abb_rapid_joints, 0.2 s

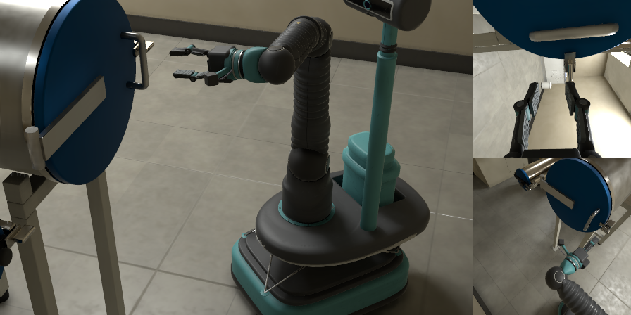R joints -46 -1 81 -83 95 -6, 500 120 1012, 66 -74 -14, 5 -14 99, 40. Torso joints 67. Camera 1051 1503 1766, -37 -74 -56, -89 46 -1
MoveAbsJ [-45.6,-0.6,81.3,-82.5,94.9,-5.6], vmax, fine, tool0;
g_MoveTo 39.9;
Set_torso [67.3];

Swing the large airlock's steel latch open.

MoveAbsJ [-45.3,-1.3,84.4,-89.3,90.7,-6.7], vmax, fine, tool0;
